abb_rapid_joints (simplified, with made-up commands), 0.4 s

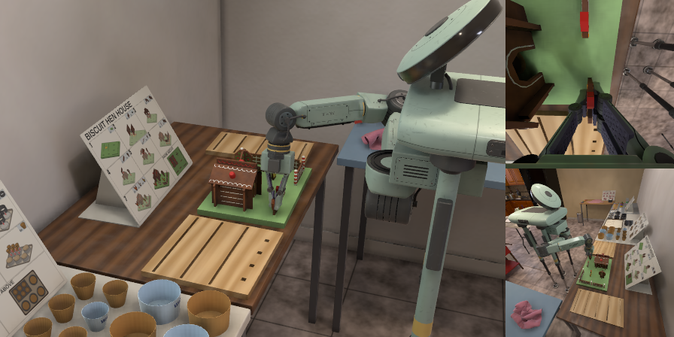R joints 91 105 -76 129 -61 85 128, 550 -96 56, -1 17 -98, -100 -3 0, 6. Torso joints 556. Base. Camera 116 1370 926, 29 -85 -45, -95 -33 1
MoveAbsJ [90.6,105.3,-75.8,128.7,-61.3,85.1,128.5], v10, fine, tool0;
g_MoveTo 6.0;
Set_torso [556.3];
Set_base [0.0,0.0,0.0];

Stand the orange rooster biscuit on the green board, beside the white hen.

MoveAbsJ [90.6,104.9,-77.0,129.3,-62.4,84.2,128.6], v30, fine, tool0;
g_MoveTo 7.7;
